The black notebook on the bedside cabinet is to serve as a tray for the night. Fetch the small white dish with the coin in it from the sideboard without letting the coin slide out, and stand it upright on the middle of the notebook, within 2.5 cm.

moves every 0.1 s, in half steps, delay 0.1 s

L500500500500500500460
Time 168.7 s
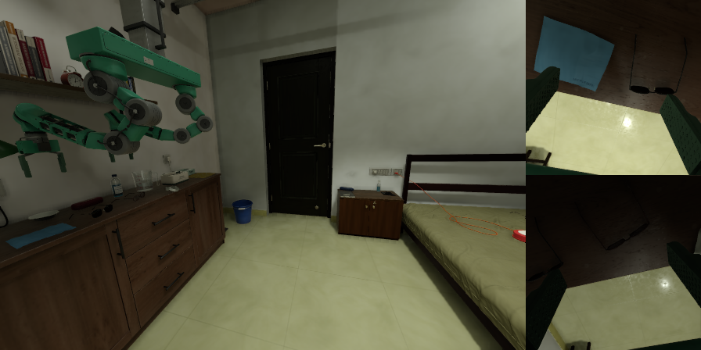C512 R284530541500600500531500595104e369497569 L258533458500600500531500595104e347503460

L497508503497504503460
L492520510493512508460
L488536517489522513500
L486544523486528516500
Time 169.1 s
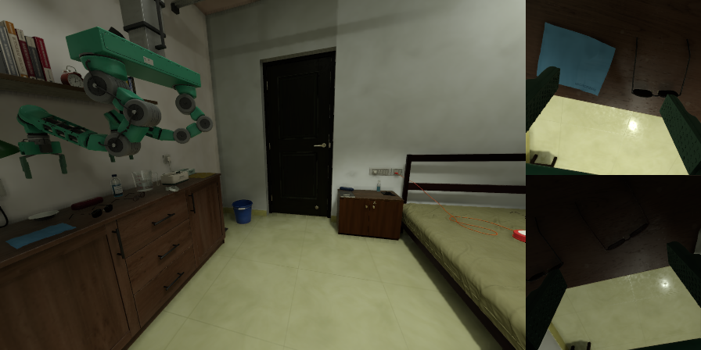C512 R283530541500600500531500595104e369497569 L257537459495600496537505593100e349507460

L484550524486532518460
L483550526485532520460
L481548525485532520460
L481548525485532520460
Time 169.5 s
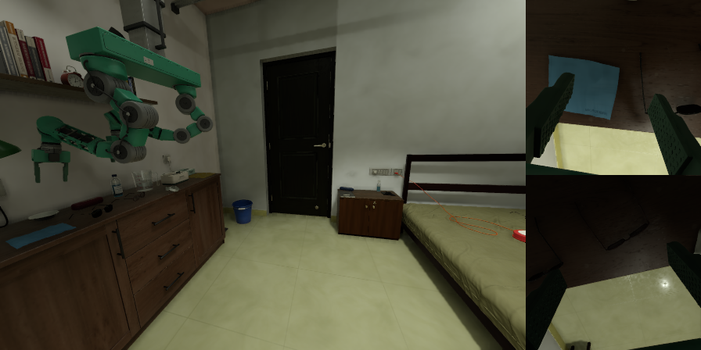C512 R284530541500600500531500595104e369497569 L253548465479597488556522579061e355513458

L481548525486532518460
L482548528486532518464
L482548528485532520500
L482548528485532520500
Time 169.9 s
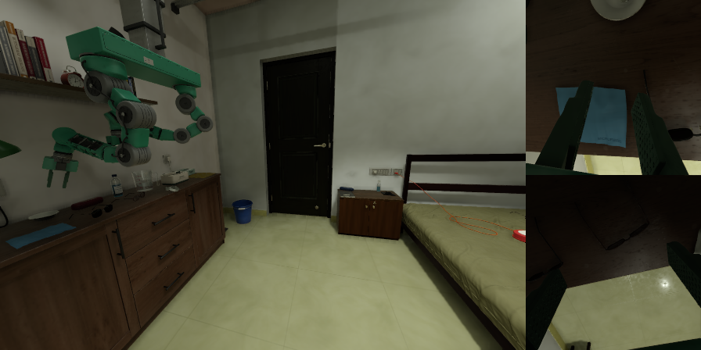C512 R283530541500600500531500595104e369497569 L250556470466593484567536565030e361516455

L481548525485532520500
L479548527485532520500
L475550525485532520500
L474552523485532520500
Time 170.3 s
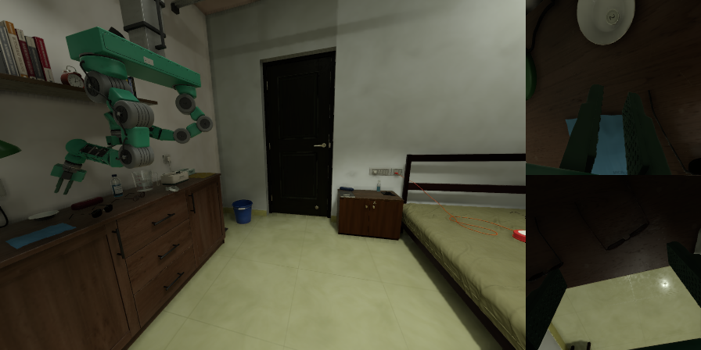C512 R284530541500600500531500595104e369497569 L246566475450585484573551545021e366517452

L468554519485532520500
L465556518483532520500
L460558514483532520500
L455558508485532520500
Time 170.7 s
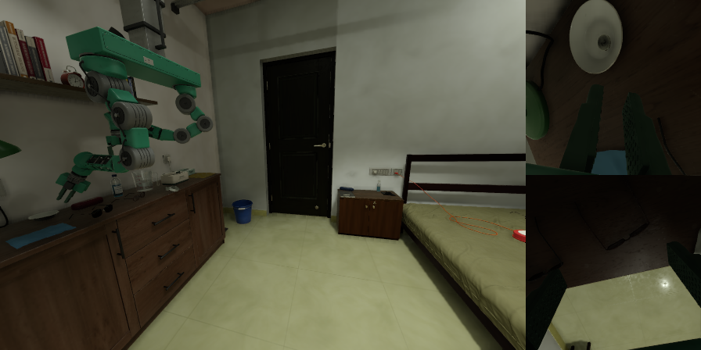C512 R284530541500600500531500595104e369497569 L239577478437576487573564523021e367519451

L459550503488526517500
L466538499492520512500
L479522499496512507500
hold
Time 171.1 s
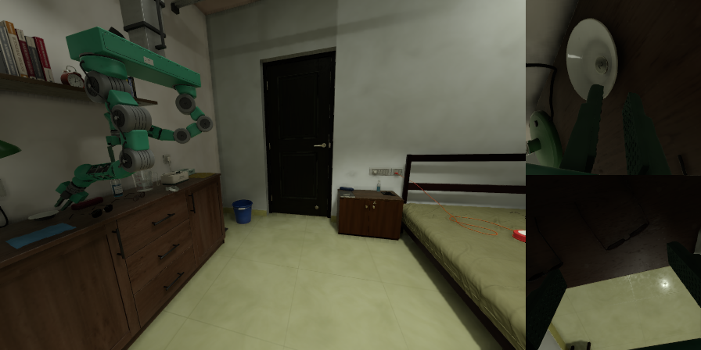C512 R283530541500600500531500595104e369497569 L233585479429570492569572508021e365521453

hold
hold
L496500499
L491508497
L482516496498498499500
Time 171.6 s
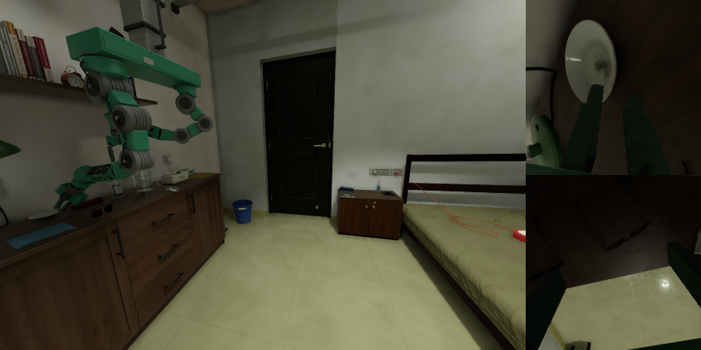C512 R284530541500600500531500595104e369497569 L232585479428569493569572508021e365521453

L478520497
L475522498
L480522498
L482520496
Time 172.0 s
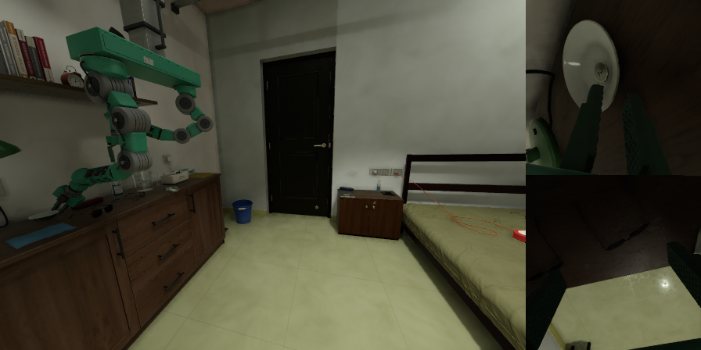C512 R283530541500600500531500595104e369497569 L228589478429570492569572508021e360523455

L484516497
L485512499
L492508499
hold
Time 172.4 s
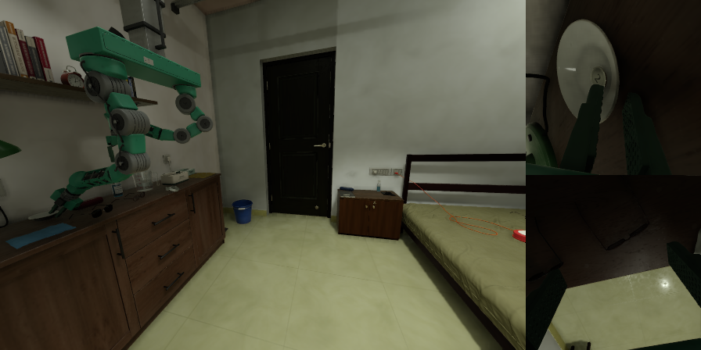C512 R283530541500600500531500595104e369497569 L225592478429570491569572508021e357524456

hold
L500500500500500500479
L500500500
hold
hold
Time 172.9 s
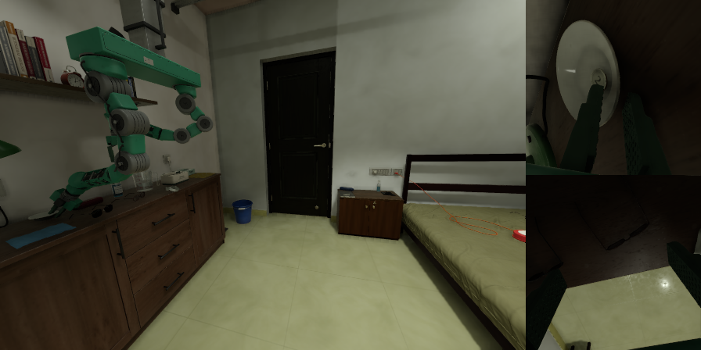C512 R284530541500600500531500595104e369497569 L225592478429570492569572508018e357524456

hold
hold
hold
hold
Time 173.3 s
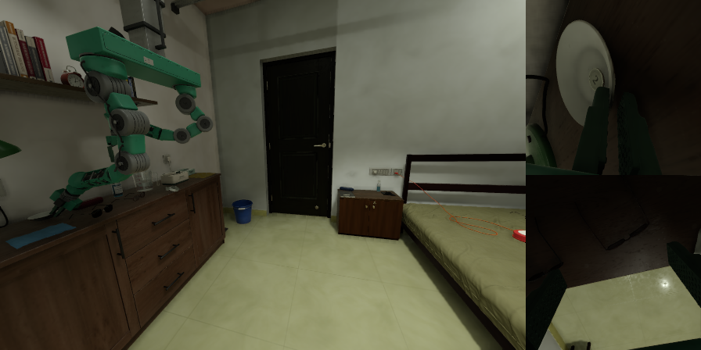C512 R284530541500600500531500595104e369497569 L225592478429570491569572508010e357524456

hold
hold
hold
hold
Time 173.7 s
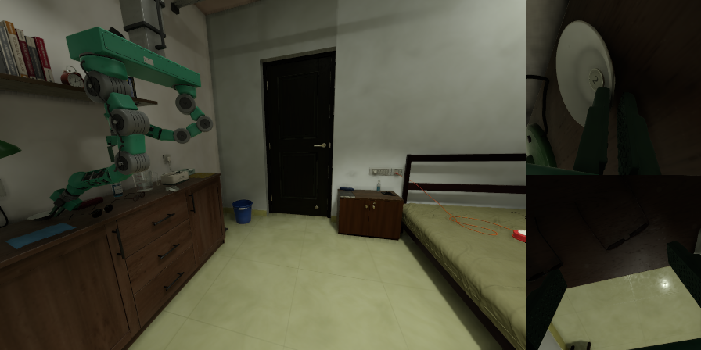C512 R284530541500600500531500595104e369497569 L225592478429570491569572508010e357524456

L500484500500500506500
L497466501499500510500
L497440501
L497420501
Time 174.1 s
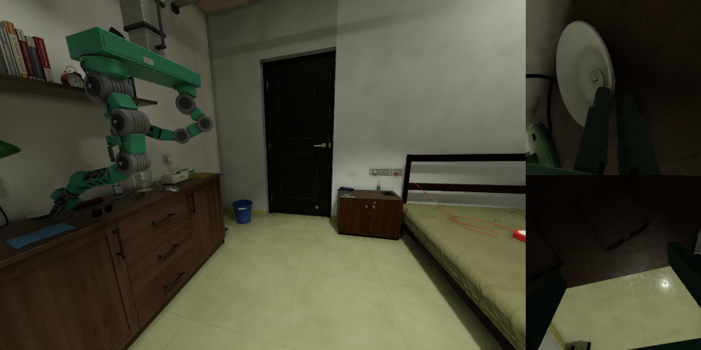C512 R284530541500600500531500595104e369497569 L225588478426567491566574507010e359523455

L498410499501500503500
L500416500
L500436500
L500456500
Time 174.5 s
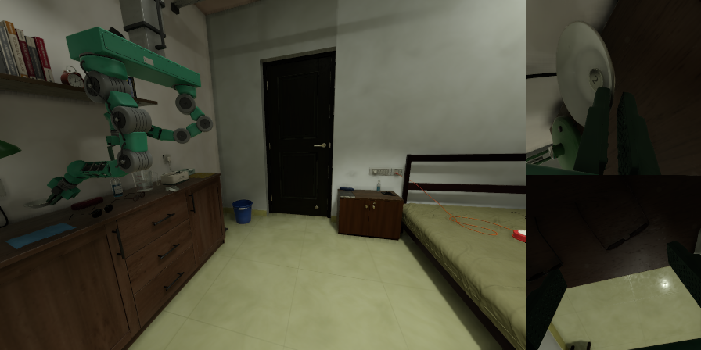C512 R284530541500600500531500595104e369497569 L225572478425566492566575508010e362521454

L498480499
hold
hold
L500500500
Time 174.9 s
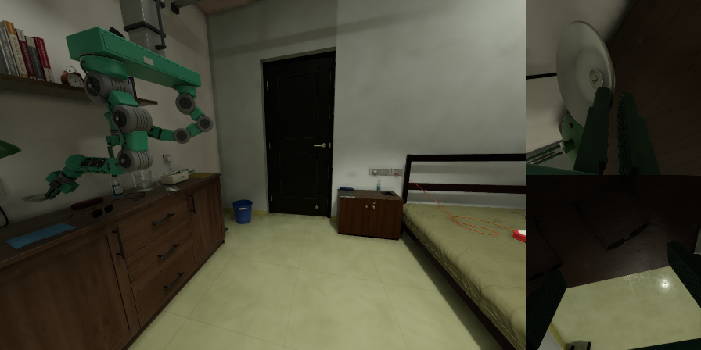C512 R284530541500600500531500595104e369497569 L224568478425566492566575508010e362521454

hold
B499500501
B497501505
B493502512
B489503518
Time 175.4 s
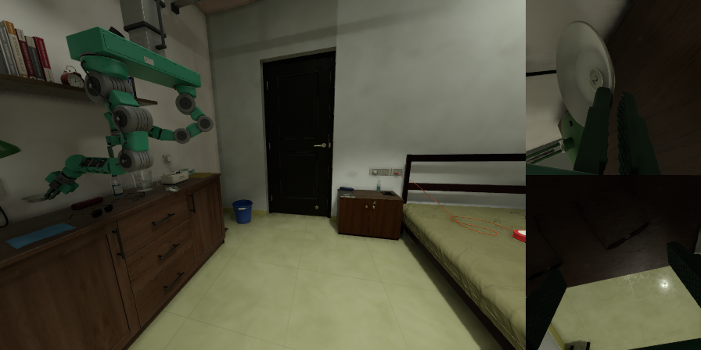C512 R284530538500600500528500596104e369497568 L227568474426566490565575509010e364521454

B485504524
B481505529
B477506536
B474506541
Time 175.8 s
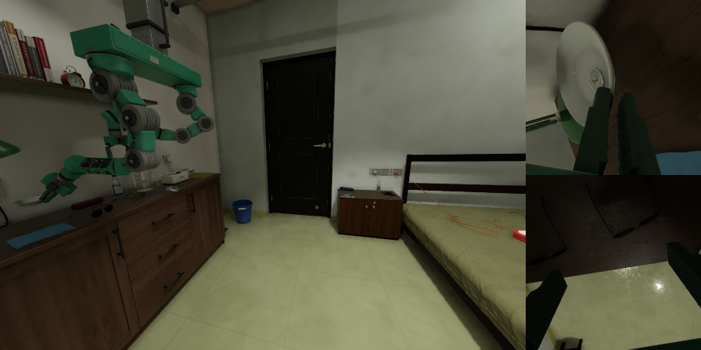C512 R290530526500600500519500598104e372497564 L239568456427566483564575515010e376521450

B471507547
B468508552
B465508556
B462508561
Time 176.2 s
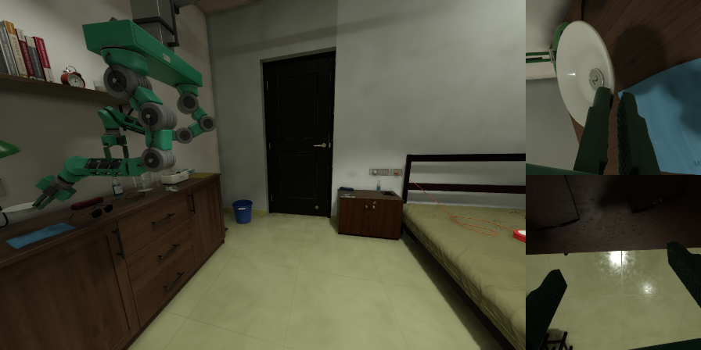C512 R300530510500600500506500600104e376497558 L259568434430566473562575524010e398521446

B459509565
B457510569
B454510573
B452510577
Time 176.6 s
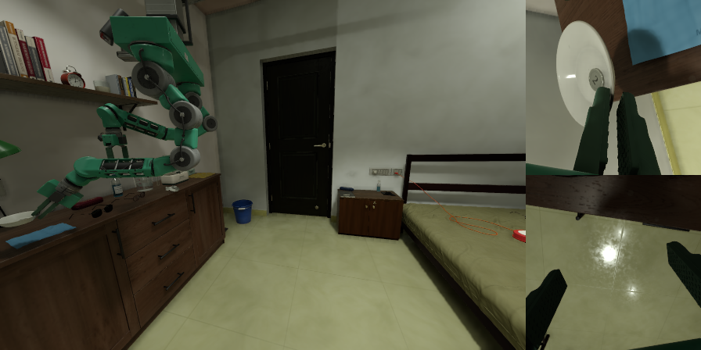C512 R323530486500600500482500598104e384497551 L301568402438566458554575538010e429521446

B451510578
B449511581
B447511583
B447511584
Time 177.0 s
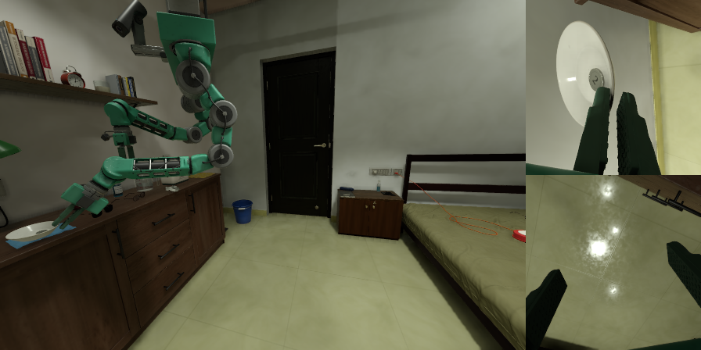C512 R348530469500600500462500592104e395497545 L344568383449566445545575548010e464521454

B446511586
B446511586
B446511586
B446511585
